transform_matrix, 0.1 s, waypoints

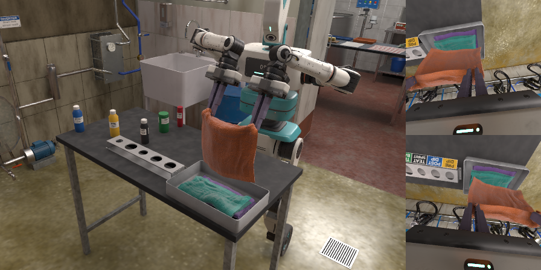R 618 -16 319, 47 -7 -88, 13 99 0, 8. L 643 174 320, 47 -6 -88, 13 99 0, 9. Base. Camera 1604 547 791, -77 -46 -45, -53 85 3
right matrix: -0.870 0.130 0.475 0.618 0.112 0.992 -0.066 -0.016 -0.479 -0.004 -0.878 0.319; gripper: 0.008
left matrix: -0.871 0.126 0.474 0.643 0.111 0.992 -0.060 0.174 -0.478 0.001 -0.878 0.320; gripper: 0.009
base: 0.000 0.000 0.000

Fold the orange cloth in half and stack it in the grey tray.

right matrix: -0.872 0.129 0.472 0.626 0.114 0.992 -0.060 -0.016 -0.476 0.002 -0.879 0.317; gripper: 0.007
left matrix: -0.875 0.125 0.468 0.651 0.110 0.992 -0.060 0.173 -0.472 -0.001 -0.881 0.318; gripper: 0.000
